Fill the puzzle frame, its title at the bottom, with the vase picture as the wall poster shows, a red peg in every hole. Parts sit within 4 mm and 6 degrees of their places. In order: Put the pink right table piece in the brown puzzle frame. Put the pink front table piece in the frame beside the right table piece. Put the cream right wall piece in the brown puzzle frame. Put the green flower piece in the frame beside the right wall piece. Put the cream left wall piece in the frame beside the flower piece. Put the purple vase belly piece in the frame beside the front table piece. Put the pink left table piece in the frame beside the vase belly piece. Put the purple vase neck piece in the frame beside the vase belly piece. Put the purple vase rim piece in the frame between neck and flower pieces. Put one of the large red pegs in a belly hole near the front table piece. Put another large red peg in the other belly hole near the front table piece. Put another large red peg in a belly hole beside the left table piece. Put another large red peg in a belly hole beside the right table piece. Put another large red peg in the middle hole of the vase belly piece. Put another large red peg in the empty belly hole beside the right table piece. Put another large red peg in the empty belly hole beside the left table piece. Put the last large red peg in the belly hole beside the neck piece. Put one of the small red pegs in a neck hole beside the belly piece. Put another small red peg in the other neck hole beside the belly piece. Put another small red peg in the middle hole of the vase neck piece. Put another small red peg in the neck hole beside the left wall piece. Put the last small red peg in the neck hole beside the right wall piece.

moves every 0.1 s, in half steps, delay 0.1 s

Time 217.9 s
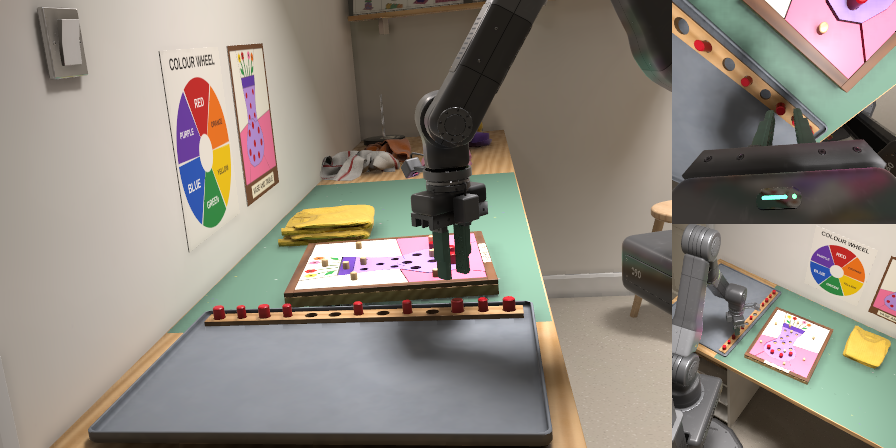C513 R535592530500600500581500559027e572450514

R502524498
R502510500
hold
hold
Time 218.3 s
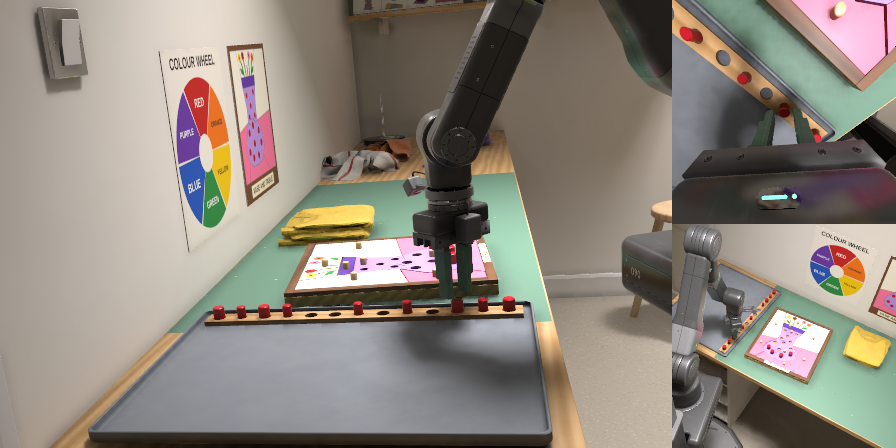C513 R535598528500600499581500559027e567454513

R502514500
R502526500
R500526500
R500516500
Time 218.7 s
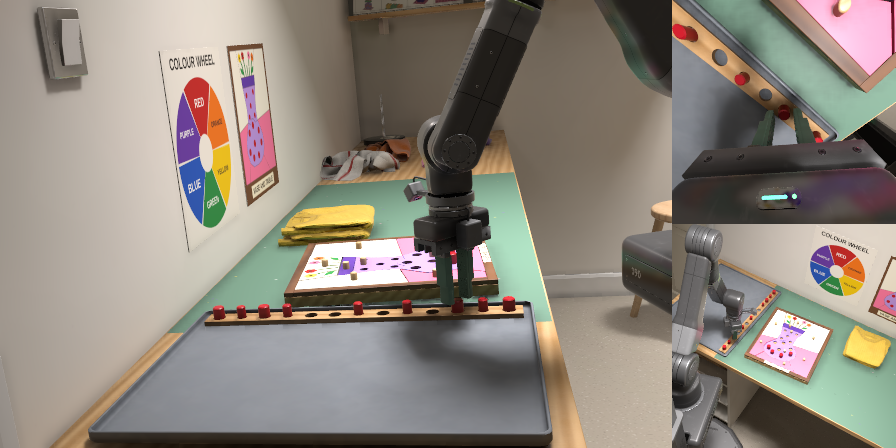C513 R535601528500600499581500559027e564456513

hold
hold
R502498500500500500483
hold
